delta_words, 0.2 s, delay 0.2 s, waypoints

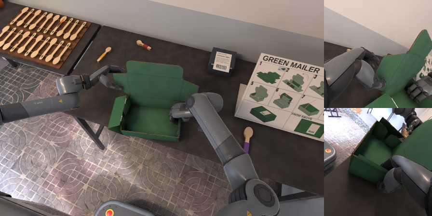R 79 860 389, 4 100 -1, -95 4 30, 1, tips 4 38 121, 24 54 121, 6 58 124, -14 63 119. L -164 748 530, 89 40 -21, -29 16 -94, 46, tips 17 -15 124, 26 -77 124, 6 -77 124, -15 -77 121. Base. Camera 1659, 0 88 47, 100 0 0

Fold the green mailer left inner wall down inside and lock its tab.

R down 3 near 1 ccw 1 close 1t508531485i499488495m500489494r500498500 L right 7 down 1 away 22 tipnear 1 tipright 1 close 3t500497500i500499500m500501500r500500500 B500500499
